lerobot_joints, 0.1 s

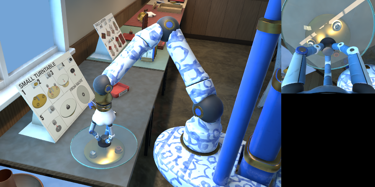R joints 25 42 65 119 -50 53 -155, 416 168 78, 0 0 -100, -73 -68 0, 26, tips 0 -21 146, 18 10 146, -19 10 147. Torso joints 507. Base. Camera -69 815 770, 39 -77 -51, -87 -48 6
{"j1.pos": 25.4, "j2.pos": 42.0, "j3.pos": 64.7, "j4.pos": 118.8, "j5.pos": -49.6, "j6.pos": 52.8, "j7.pos": -155.4, "grip.pos": 19, "thumb_x.pos": 0.0, "thumb_y.pos": -21.4, "thumb_z.pos": 146.2, "index_x.pos": 17.8, "index_y.pos": 10.2, "index_z.pos": 146.3, "middle_x.pos": -19.2, "middle_y.pos": 9.9, "middle_z.pos": 146.7, "t1.pos": 507.5, "forward.pos": 0.0, "left.pos": 0.0, "turn_left.pos": 0.0}

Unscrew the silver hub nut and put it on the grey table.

{"j1.pos": 26.2, "j2.pos": 43.0, "j3.pos": 65.9, "j4.pos": 118.8, "j5.pos": -50.9, "j6.pos": 53.6, "j7.pos": -161.0, "grip.pos": 8, "thumb_x.pos": 0.0, "thumb_y.pos": -11.5, "thumb_z.pos": 142.1, "index_x.pos": 5.0, "index_y.pos": 1.1, "index_z.pos": 139.3, "middle_x.pos": -4.7, "middle_y.pos": 2.7, "middle_z.pos": 140.2, "t1.pos": 507.5, "forward.pos": 0.0, "left.pos": 0.1, "turn_left.pos": 0.0}
